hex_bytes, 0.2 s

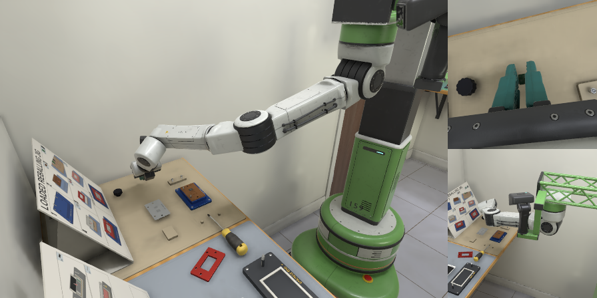R -321 574 885, -35 73 58, 86 0 52, 14. Base. Camera 630, -1 47 88, 100 3 0

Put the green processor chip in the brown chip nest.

7968D56E080B8007F1E65800800800
